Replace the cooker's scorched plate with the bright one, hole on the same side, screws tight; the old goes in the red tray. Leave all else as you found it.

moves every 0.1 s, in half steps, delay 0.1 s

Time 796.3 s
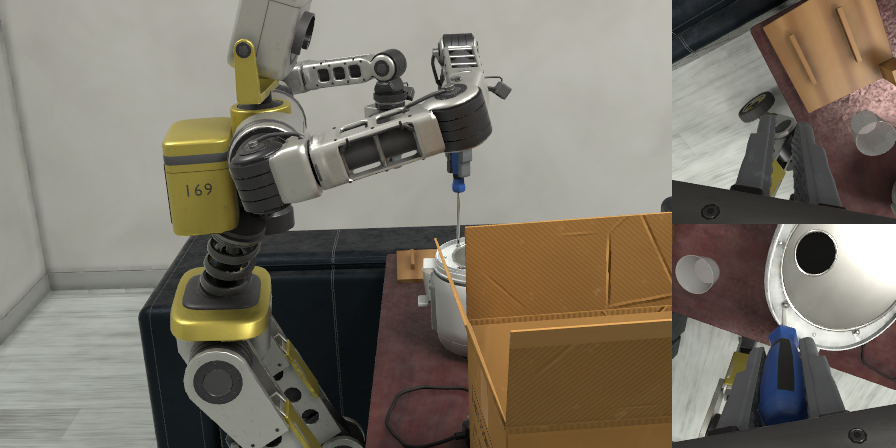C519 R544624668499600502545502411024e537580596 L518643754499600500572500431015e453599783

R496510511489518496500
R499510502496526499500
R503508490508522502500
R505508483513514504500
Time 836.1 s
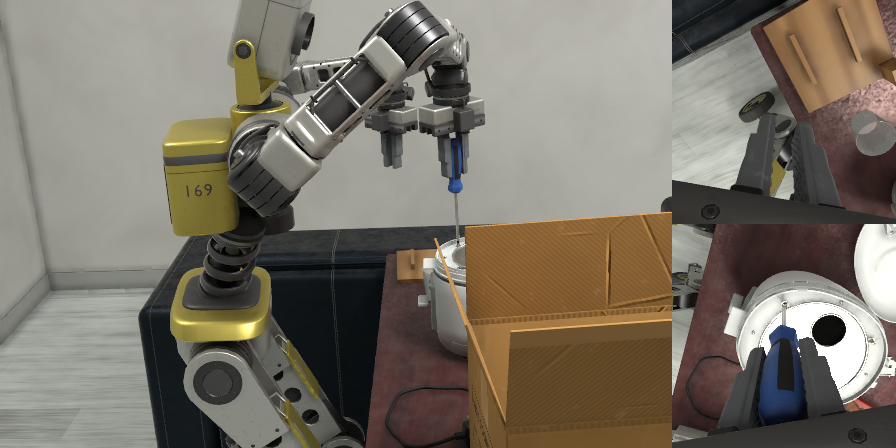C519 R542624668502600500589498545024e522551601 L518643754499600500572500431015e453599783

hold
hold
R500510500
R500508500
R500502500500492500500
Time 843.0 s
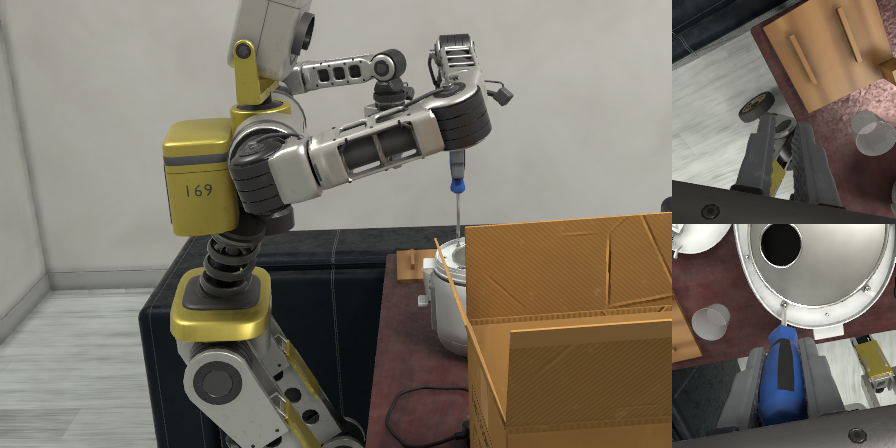C519 R544624667500600502483502401024e537579595 L518643754499600500572500431015e453599783

R498510499500612500500
R497510501500612500500
R497510501498610499500
R497510503498610499500
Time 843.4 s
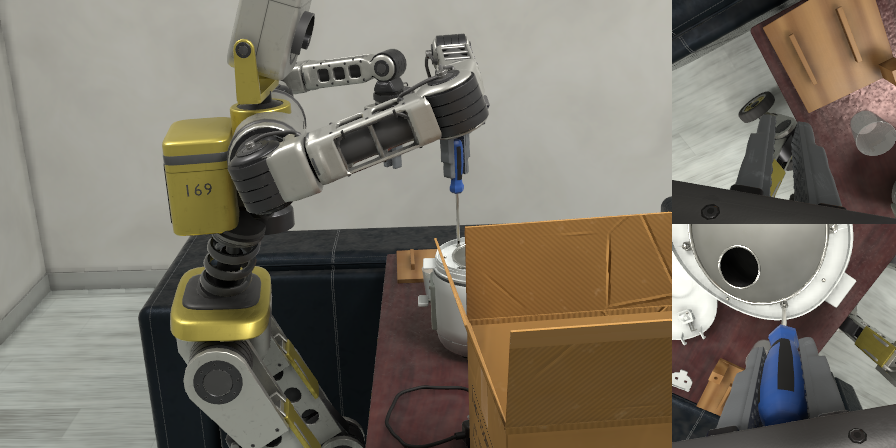C519 R543624667502600501417502444024e535574595 L518643754499600500572500431015e453599783

R499510502500612500500
R499510502500612500500e491478508
R501510503500612500500e489476509
R501510504498612499500
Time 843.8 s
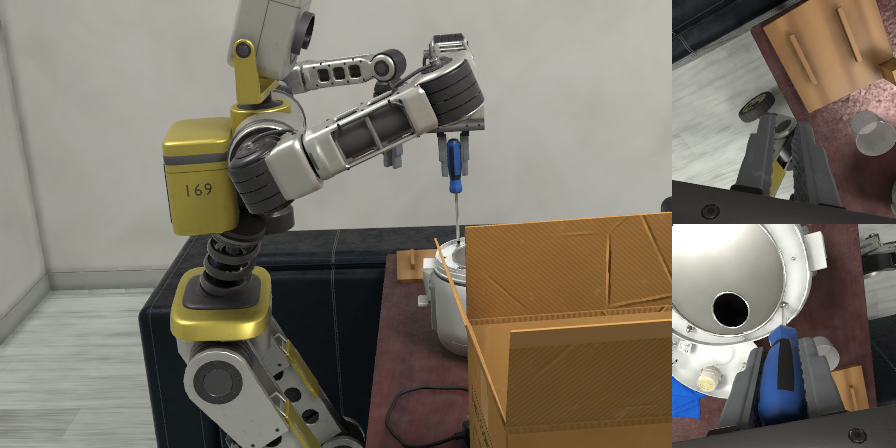C519 R542624668502600499402502521024e533570597 L518643754499600500572500431015e453599783

R501510503498612499500
R501510503500612500500
R501510503501610498500
R503512503498610499500
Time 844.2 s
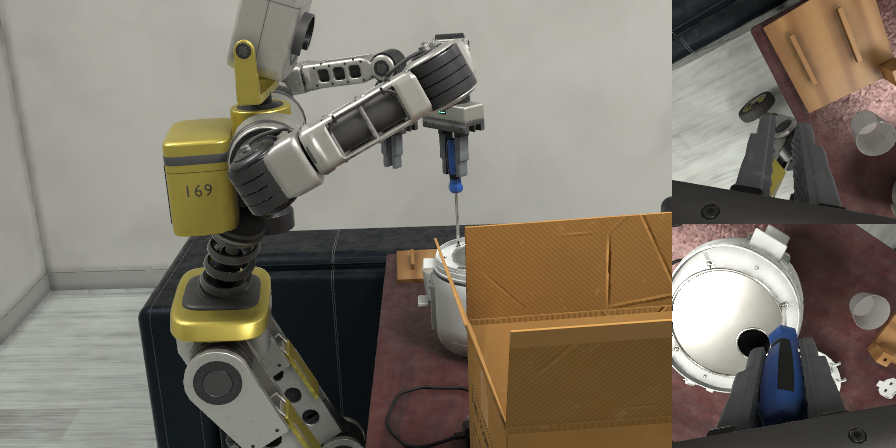C519 R543624669501600497448503585024e531565599 L518643754499600500572500431015e453599783

R504512501498612499500
R504512501500612500500e485474508
R504512499501612498500e485474508
R504512499498612499500e485478508
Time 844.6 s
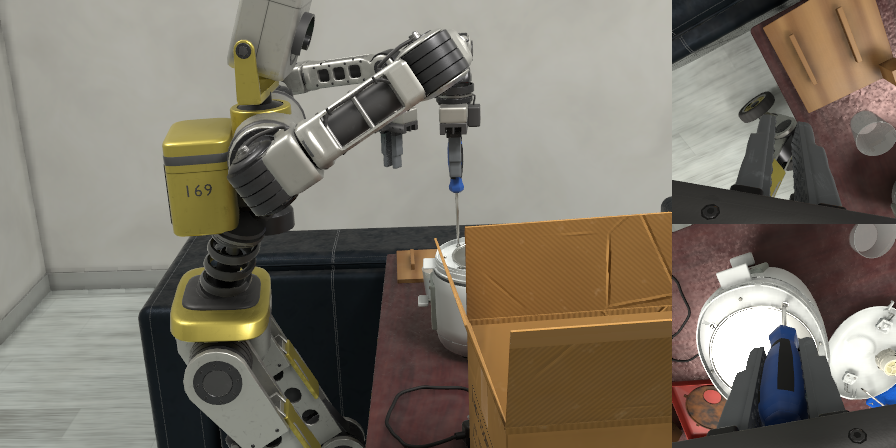C519 R543624669499600497526503597024e528560601 L518643754499600500572500431015e453599783

R504512499498608499500
R503512499498596499500
R503512499501580498500
R503510499500548500500
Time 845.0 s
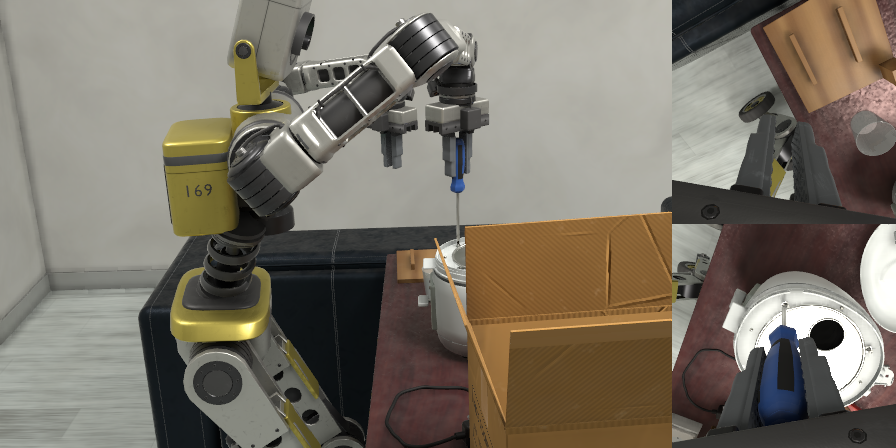C519 R544624669497600498589503546024e524554602 L518643754499600500572500431015e453599783

R503510499500520500500
hold
hold
R500504500500490500500
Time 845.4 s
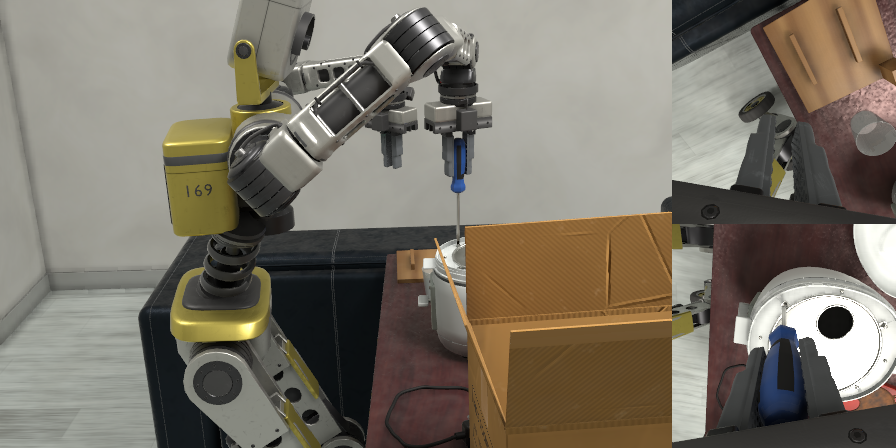C519 R544624669497600499594503533024e524554602 L518643754499600500572500431015e453599783

R500496500500474500500
R500496500500448500500
R500496500502424501500
R500498500504404501500
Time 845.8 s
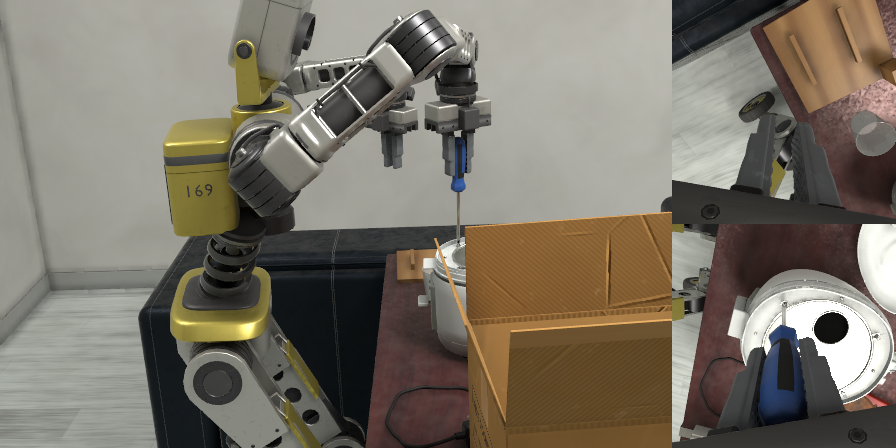C519 R544623669497600498586503551024e525555602 L518643754499600500572500431015e453599783

R499500497504392501500
R499500497504388501500
R499500497504388501500
R501500496504388501500
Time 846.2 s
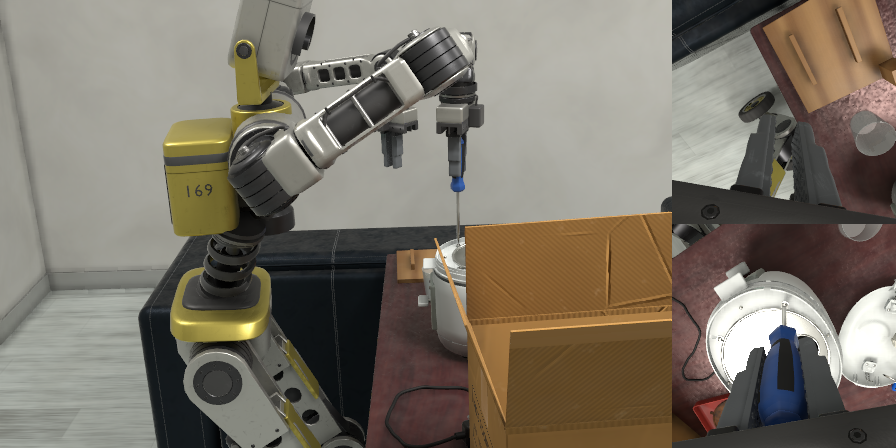C519 R544623668498600499526502597024e529561599 L518643754499600500572500431015e453599783

R501500496504386501500
R501500498504386501500e511522493
R501500498504388501500
R501500498504388499500
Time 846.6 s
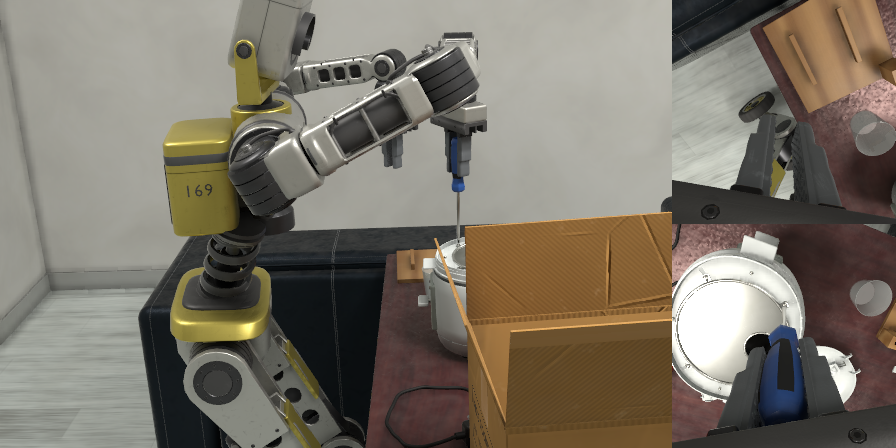C519 R544623668497600500445499584024e532567597 L518643754499600500572500431015e453599783

R501502498504386499500
R503500499504386499500
R503500499504386499500
R503500499503386499500
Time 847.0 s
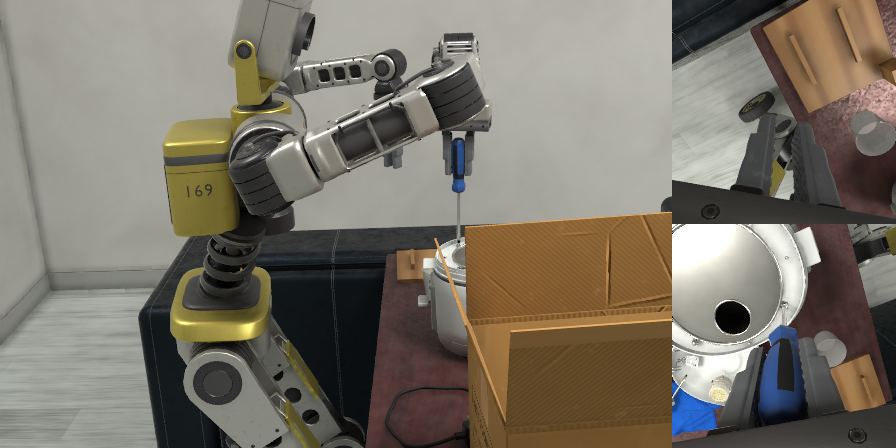C519 R544623667498600501401497515024e534573596 L518643754499600500572500431015e453599783

R500500500503386499500e506516500
R500500500504388499500
R500500500504388499500
R502500501503386499500
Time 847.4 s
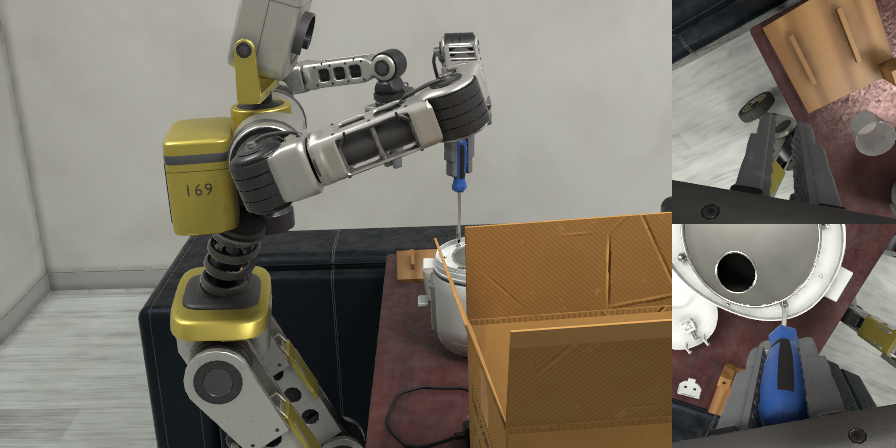C519 R544623667498600502423499436024e536577595 L518643754499600500572500431015e453599783

R501500503503386499500
R499500502503386499500
R499500502503386497500
R499500502503386497500
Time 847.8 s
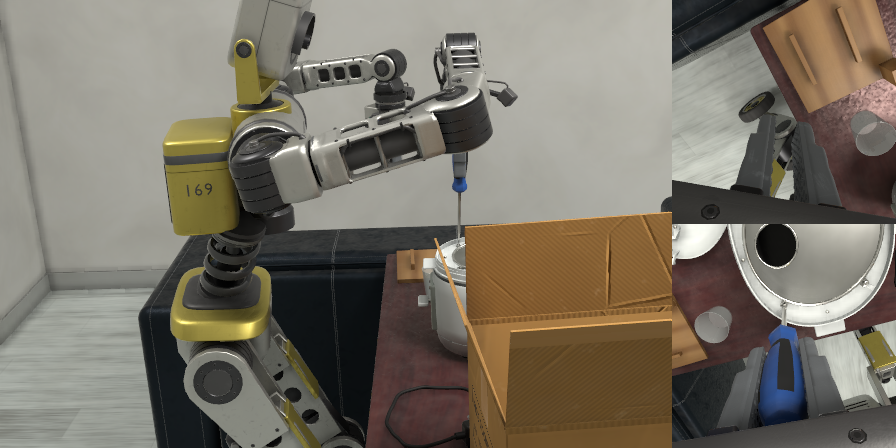C519 R545623667497600502508502400024e537582596 L518643754499600500572500431015e453599783

R499502502503390499500
R497500501503400499500e501506498
R498502499503418499500
R500502500501452498500
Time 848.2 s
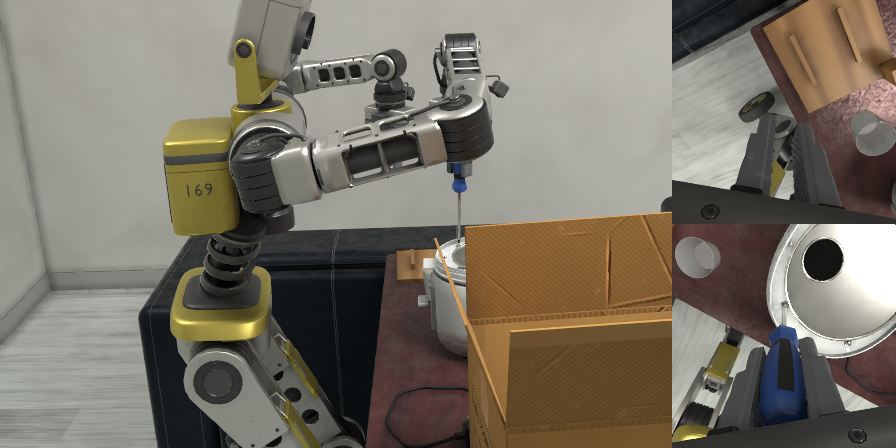C519 R544624668497600502570503428024e538584597 L518643754499600500572500431015e453599783

R500506500500482500500
R500508500
R500510500
hold
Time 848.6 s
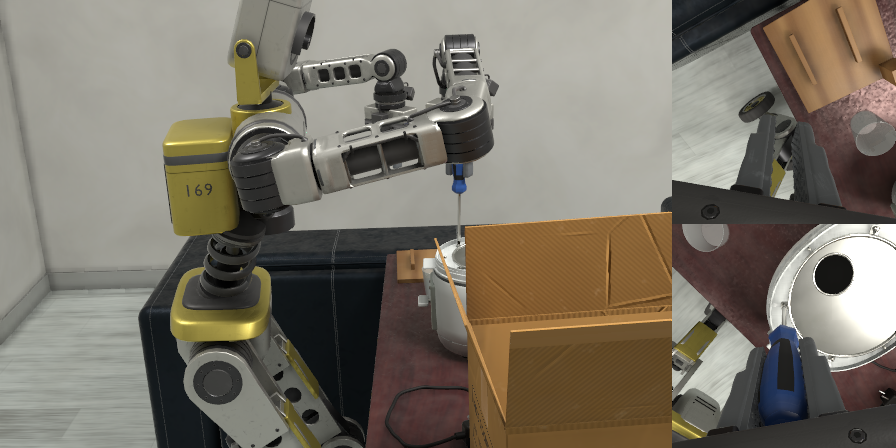C519 R544624668498600502584503446024e538585597 L518643754499600500572500431015e453599783

hold
R500502500
R498496499
R498498499
R500502500
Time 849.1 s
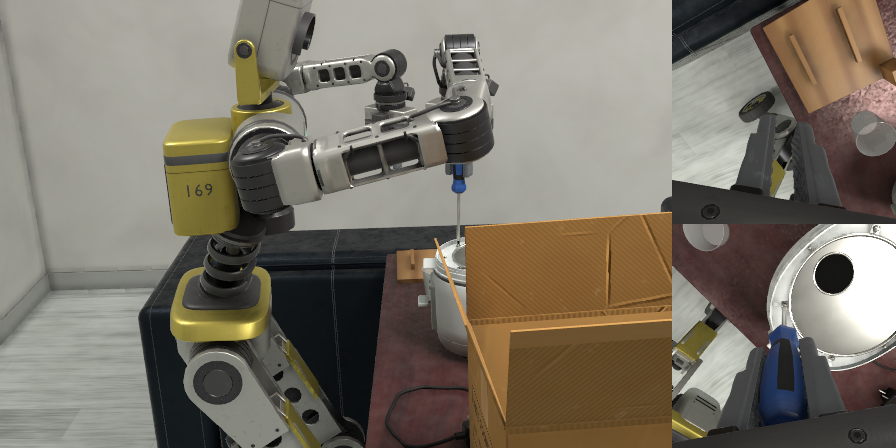C519 R544624668497600502584503445024e538585597 L518643754499600500572500431015e453599783

R500508500
R500510500
hold
hold
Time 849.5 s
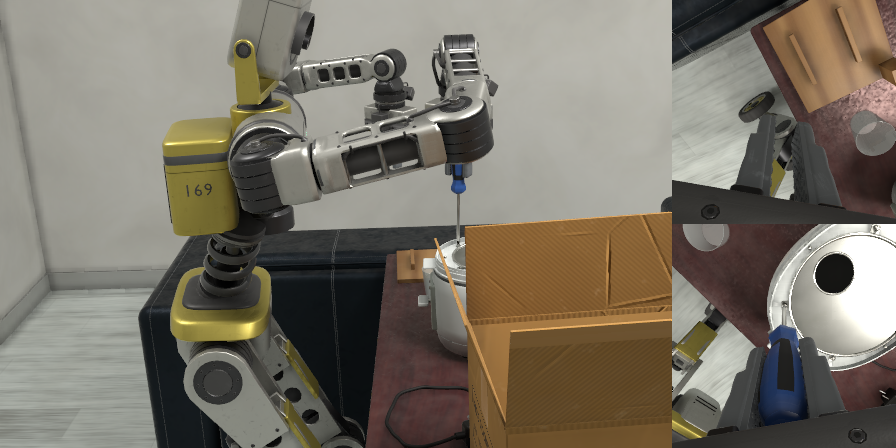C519 R544624668498600502584503445024e538585596 L518643754499600500572500431015e453599783

R502510501499530502500
R500510500497556501500
R496510507493542496500
R490510512488518492500
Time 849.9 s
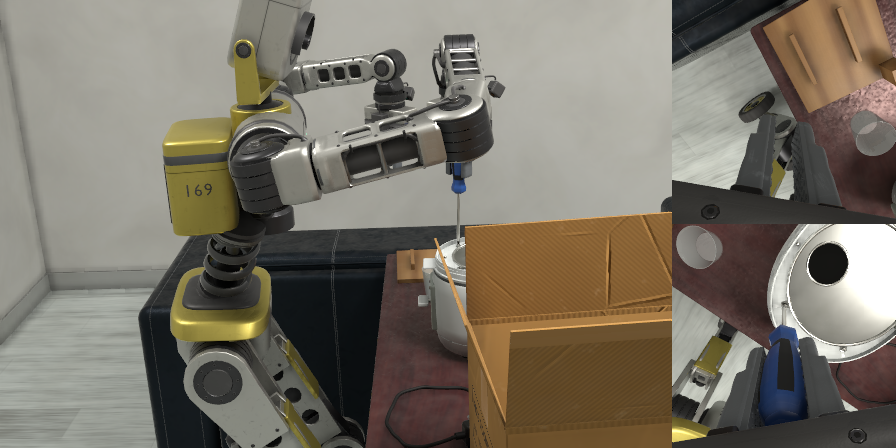C519 R544624668498600502568503427024e538584596 L518643754499600500572500431015e453599783

R493510510490514493500
R499510502498526499500
R505510491507548504500
R509510484513568506500
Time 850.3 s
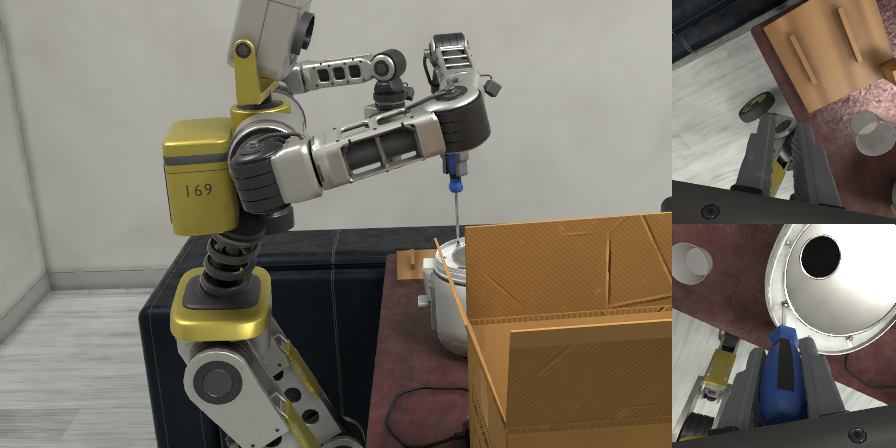C519 R543624669501600497556497417024e537582600 L518643754499600500572500431015e453599783

R505510489507588504500
R501510496499604502500
R496510499498610499500
R496510499498610499500
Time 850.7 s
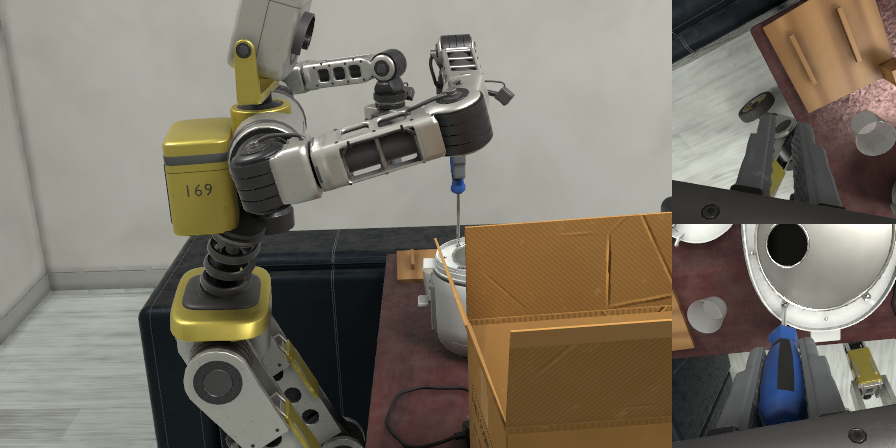C519 R544624668500600502493502400024e537582596 L518643754499600500572500431015e453599783

R498510499500612500500e494480498
R498510499499612502500
R498510499500612500500
R496510501498612499500
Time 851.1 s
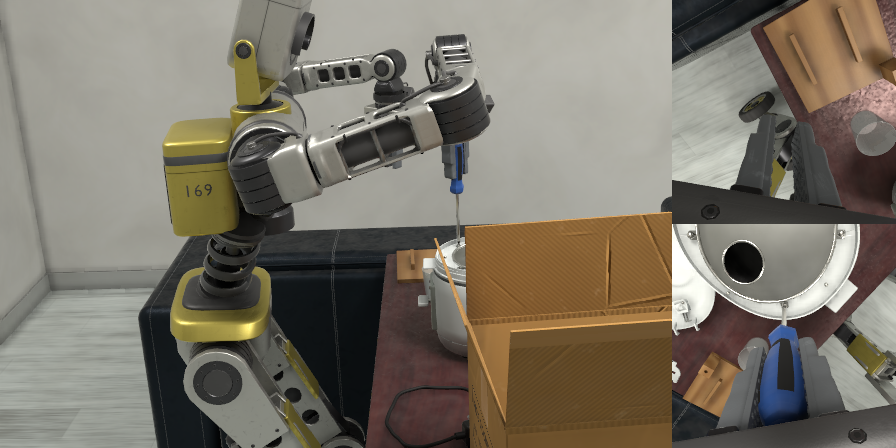C519 R543624667502600501423502436024e536577595 L518643754499600500572500431015e453599783

R497510501498612499500
R497510501499612502500
R499510502499612502500
R499510504500610500500e491476508
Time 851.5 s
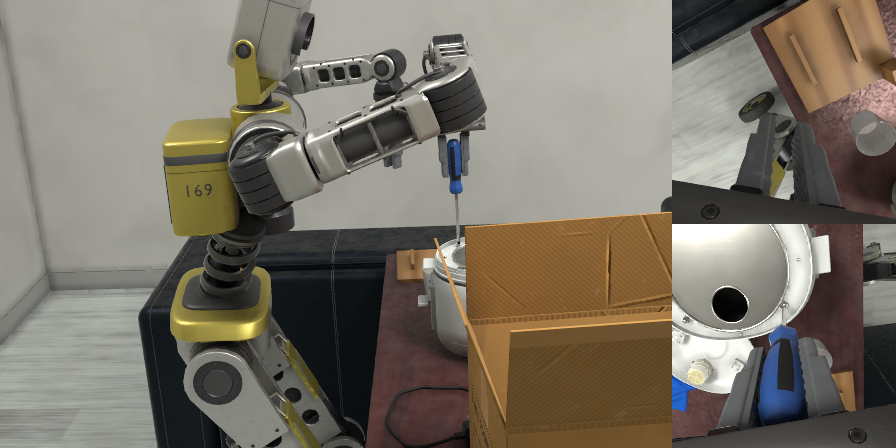C519 R543624668502600499402502521024e534573597 L518643754499600500572500431015e453599783

R499510504498610499500
R499510504500612500500
R501510503500612500500
R501510503500612500500
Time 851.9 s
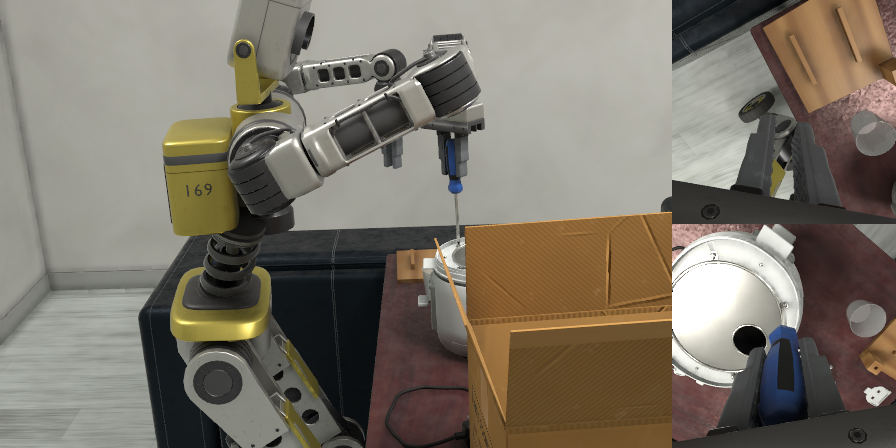C519 R542624668502600497439503580024e533568598 L518643754499600500572500431015e453599783

R503510503500612500500
R503510503500612500500
R504510501500612500500
R504510501500612500500e486476506
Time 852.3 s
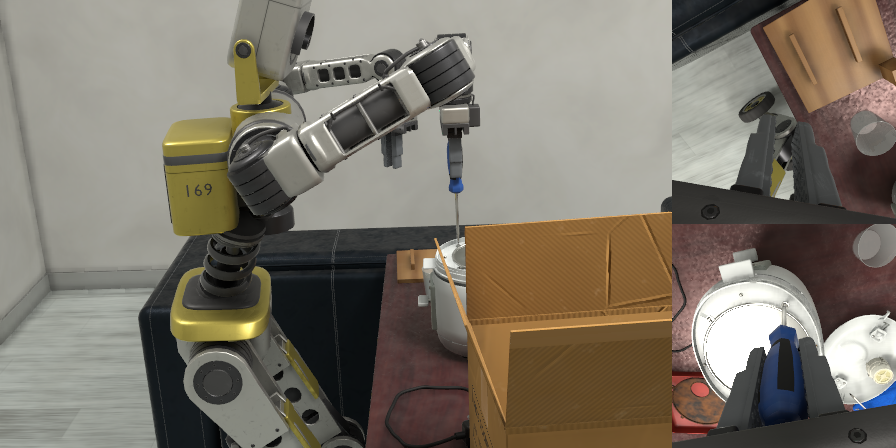C519 R543624669499600497516503599024e531564600 L518643754499600500572500431015e453599783

R504510499500612500500
R503510499500608500500
R503510499498598499500
R502510501498580499500
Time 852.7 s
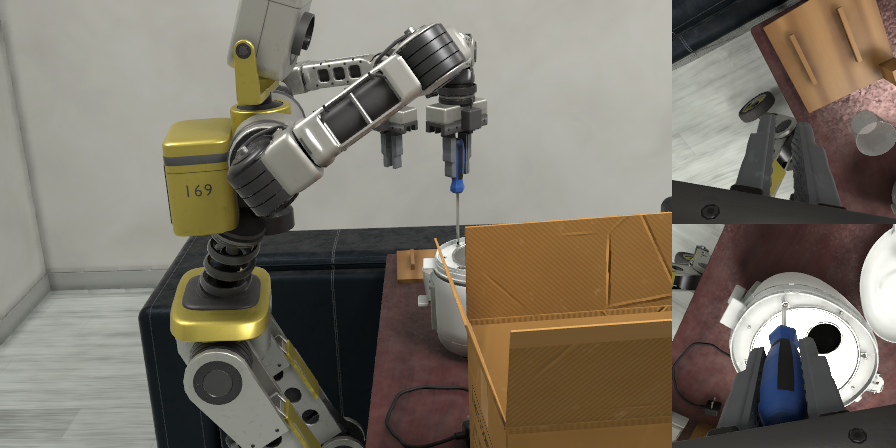C519 R544624669497600498586503552024e527558601 L518643754499600500572500431015e453599783

R500510500500548500500
R500510500500520500500
hold
hold
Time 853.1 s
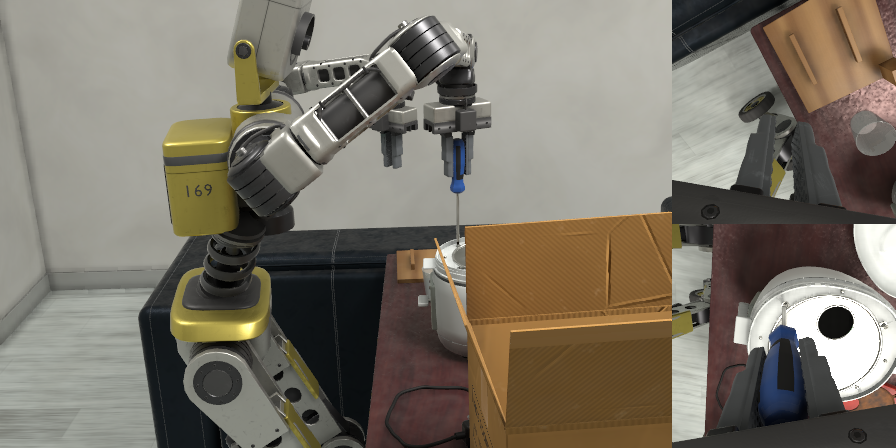C519 R544624669497600498594503533024e526556601 L518643754499600500572500431015e453599783

R500504500500490500500
R501496498502474501500
R501496498502450501500
R499496497502424501500
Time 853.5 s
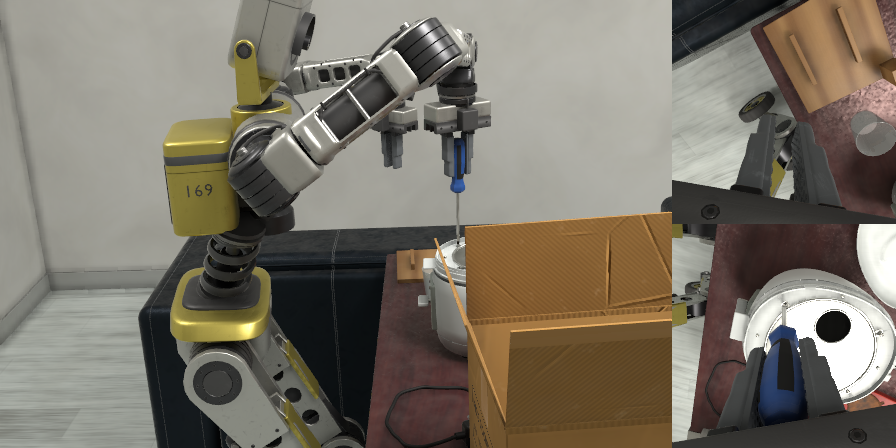C519 R544624669497600498586503551024e527558601 L518643754499600500572500431015e453599783

R498500499503404503500
R501500498503392503500
R501500498504388501500
R499500497504388501500
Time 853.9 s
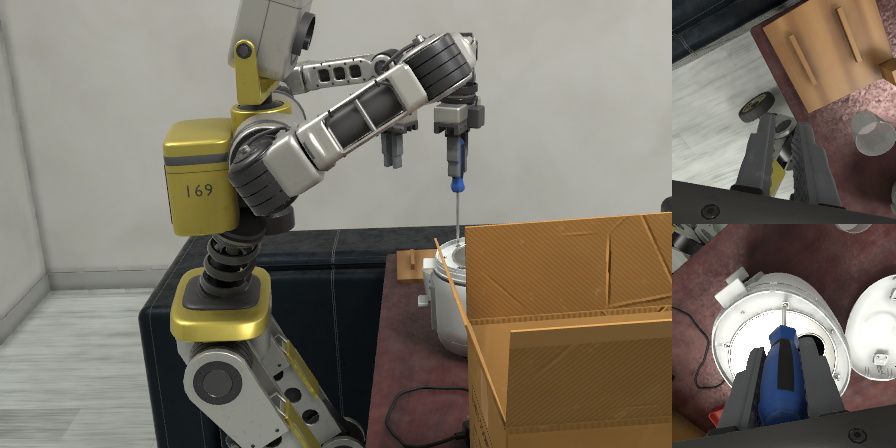C519 R544624668497600499536502593024e530562599 L518643754499600500572500431015e453599783

R499500497504386501500
R501500496504386501500
R501500496504388499500
R501500498504388499500e508518494
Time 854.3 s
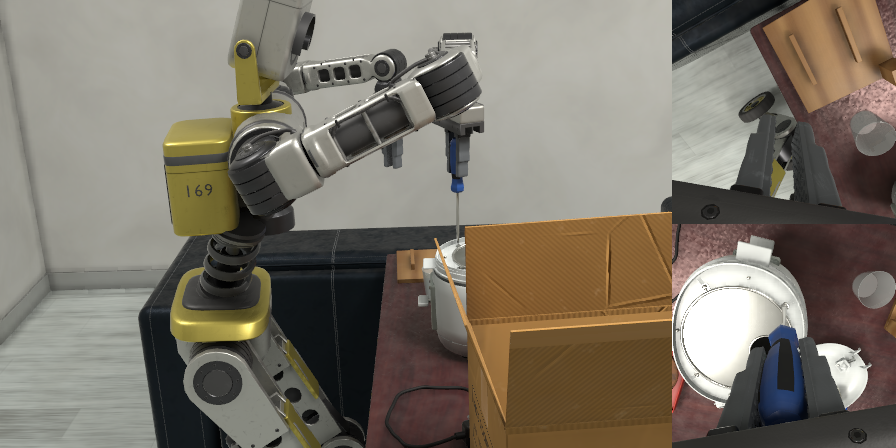C519 R544624668497600499454499589024e533568597 L518643754499600500572500431015e453599783

R501500498504386501500
R503500499504386501500
R503502499504386499500
R503500499504386499500
